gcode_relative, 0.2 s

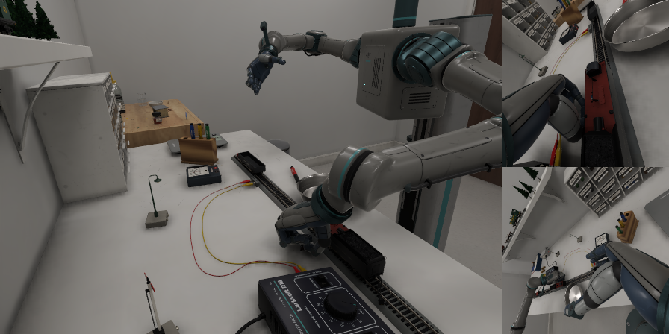R 455 3 282, -31 93 -20, 85 17 -50, 93, tips 15 -10 122, 21 103 119, 4 105 123, -13 105 119, -28 101 98. L 430 488 -6, 0 0 -100, -68 74 0, 0, tips 17 -40 102, 20 -53 102, 7 -33 73, -8 -28 67, -17 -31 59. Camera 523 945 364, 0 -92 -38, -100 3 -5

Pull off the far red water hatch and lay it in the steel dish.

T2 G91 G1 X9.0 Y-7.9 Z-0.1 A0.2 B0.0 C2.5 S0.0
